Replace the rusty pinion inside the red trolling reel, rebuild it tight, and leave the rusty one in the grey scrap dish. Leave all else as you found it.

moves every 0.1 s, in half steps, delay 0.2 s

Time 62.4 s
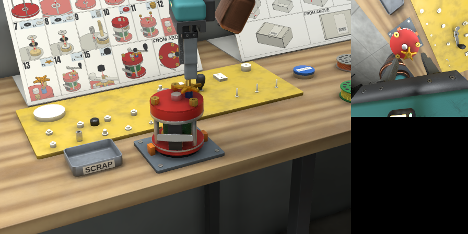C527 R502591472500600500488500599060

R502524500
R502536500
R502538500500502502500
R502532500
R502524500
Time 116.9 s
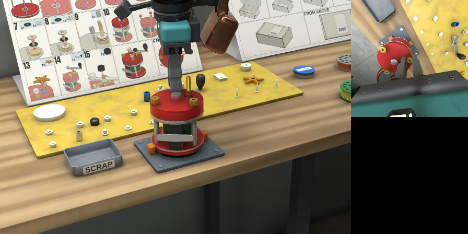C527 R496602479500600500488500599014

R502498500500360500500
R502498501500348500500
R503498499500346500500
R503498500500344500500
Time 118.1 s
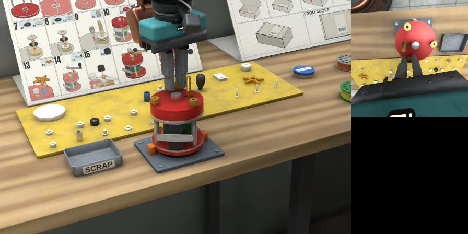C527 R496602479500600500440500420014

R502498499498344501500
R502498499498344501500
R502498500500344500500
R502498500500344500500
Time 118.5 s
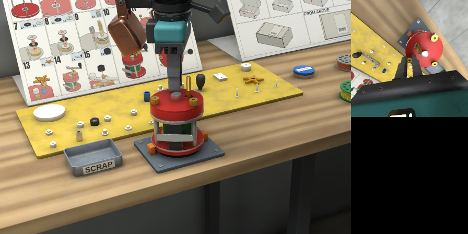C527 R496602479500600500518500402014

R502498501500344500500
R501498498500344500500
R501498498500344500500
R502498499499344498500
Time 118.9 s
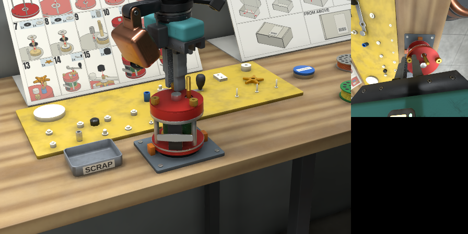C527 R496602479500600500584500446014

R502498499499344498500
R502498499500344500500
R502498500500346500500
R502498498498374500500
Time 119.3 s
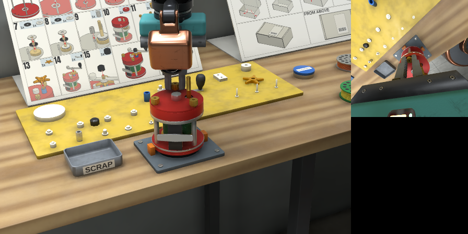C527 R496602479500600500597500526014

R503498499498418499500
hold
hold
R503498500500496500500
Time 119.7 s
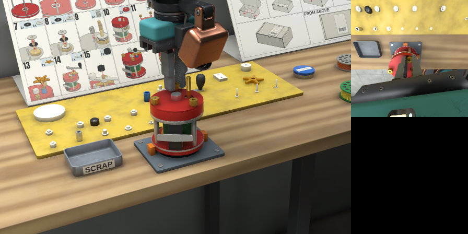C527 R496602479500600500576500565014

hold
R503498500500500500510
R503498500500528500500
R503498500500572500500
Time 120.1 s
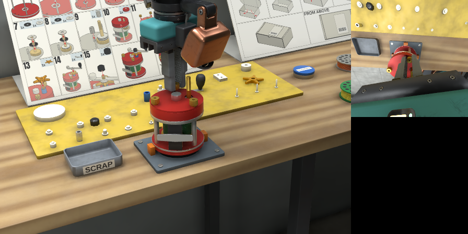C527 R496602479500600500575500566024

R503496500500614500500
R503496500500638500500
R503496499500648500500
R502498501500652500500
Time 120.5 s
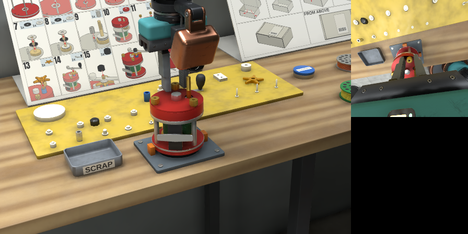C527 R496602479500600500597500526024

R502498500500654500500
R502498500500654502500
R502496499501654502500
R503496501501652502500
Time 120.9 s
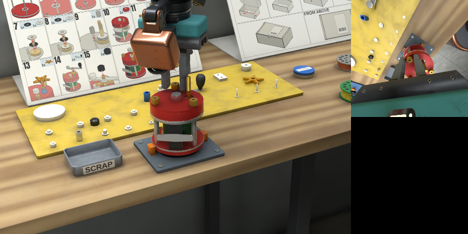C527 R496602479500600500585499448024

R503496500500652500500
R503498500500652500500
R503498499500654500500
R502498498500654500500
